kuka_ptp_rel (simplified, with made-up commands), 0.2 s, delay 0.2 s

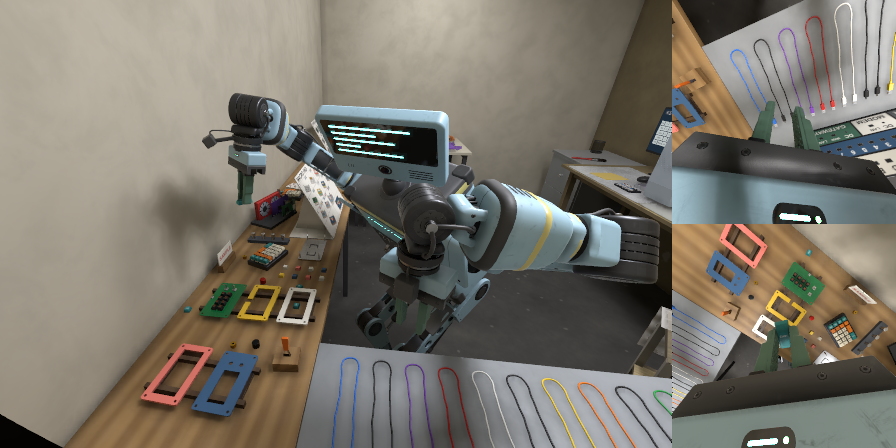R joints 165 11 -93 57 -67 104 40, 586 -74 353, 20 3 -98, 16 -99 1, 16. L joints 19 121 41 104 125 -100 53, 434 383 251, -1 0 -100, -34 94 0, 26. Torso joints 242. Base. Camera 739 658 645, -44 -77 -46, -87 50 -1

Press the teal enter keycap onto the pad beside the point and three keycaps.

R: PTP_REL {A1 0.04, A2 -0.16, A3 0.00, A4 -0.10, A5 0.00, A6 0.03, A7 0.05}
R: GRIP(0.0)
L: PTP_REL {A1 0.07, A2 -0.18, A3 -0.05, A4 0.01, A5 -0.08, A6 -0.06, A7 -0.08}
SET_base({forward -34.1, left -31.3, turn_left -1.00})
